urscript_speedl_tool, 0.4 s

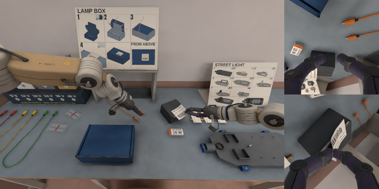R 256 467 378, -64 58 51, -69 -72 -5, 0, tips 0 -4 145, 0 7 146. L -22 426 355, 43 87 25, -58 6 81, 18, tips 0 17 146, 0 -18 147. Base. Head 0 41. Camera 1368, 0 66 75, 100 0 0

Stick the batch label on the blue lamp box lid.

speedl(in_tool([-0.003, 0.004, -0.005, -0.01, 0.01, 0.01]), a=5) # right
rq_move(255) # right
set_thumb([0.000, 0.000, 0.000]) # right
set_index([0.000, 0.000, 0.000]) # right
speedl(in_tool([0.000, 0.000, 0.000, 0.00, 0.00, 0.00]), a=5) # left
rq_move(218) # left
set_thumb([0.000, 0.000, 0.000]) # left
set_index([0.000, 0.000, 0.000]) # left
set_base([0.000, 0.000, 0.000])
set_head([0.00, 0.00])
